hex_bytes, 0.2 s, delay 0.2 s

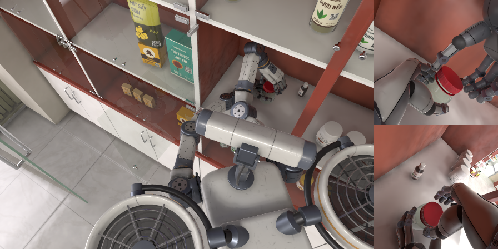R 310 1059 790, 0 100 1, 88 0 -47, 71, tips 15 4 124, 21 90 125, 4 90 126, -12 90 121, -27 88 110. L 314 1115 795, 96 23 -17, -17 0 -99, 58, tips 15 -2 124, 20 -74 125, 4 -75 125, -13 -77 122, -27 -73 109. Camera 2466, -5 87 49, 100 6 0

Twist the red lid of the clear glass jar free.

8137FA8277EC7EE8004378008008008008008008008008008008008008008008008008008008008008008E9800800800800800800800800800800800800800800800
